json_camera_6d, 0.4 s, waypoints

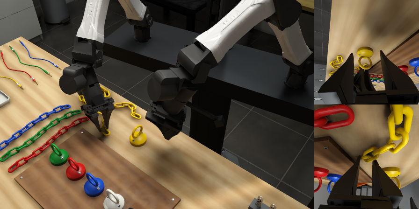R -174 72 1015, 31 93 21, 86 -37 35, 23. L 37 74 914, -42 58 70, -20 70 -69, 50. Camera 1543, -2 -73 -69
{"right": {"position": [-0.174, 0.072, 1.015], "rotation": [-0.405, -0.066, 0.912, 0.859, -0.370, 0.355], "gripper": 0.023}, "left": {"position": [0.037, 0.074, 0.914], "rotation": [0.888, 0.425, 0.176, -0.198, 0.698, -0.688], "gripper": 0.050}}

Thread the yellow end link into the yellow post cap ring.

{"right": {"position": [-0.174, 0.072, 1.015], "rotation": [-0.405, -0.065, 0.912, 0.859, -0.369, 0.355], "gripper": 0.008}, "left": {"position": [0.037, 0.074, 0.914], "rotation": [0.888, 0.425, 0.176, -0.198, 0.698, -0.688], "gripper": 0.050}}
